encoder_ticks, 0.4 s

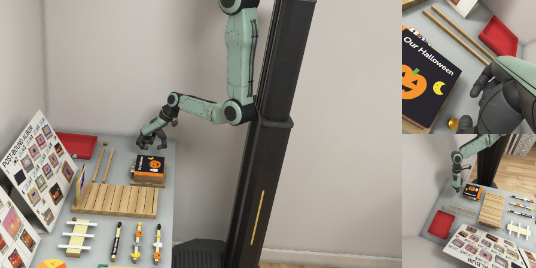R joints 47 -18 99 21 -61 -54, 333 -174 56, -15 -5 -99, 99 -3 -15, 22, tips 22 27 129, 23 84 130, 8 53 89, -13 48 79. Torso joints 826. Base. Camera 316 1598 1071, -9 -88 -46, -99 4 12
2586,1848,3172,2286,1357,1436,22,22,27,129,23,84,130,8,53,89,-13,48,79,826,0,0,2048

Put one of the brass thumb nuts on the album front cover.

2760,1881,3071,2488,1292,1091,17,22,29,128,23,80,130,8,52,89,-13,49,79,826,0,0,2048
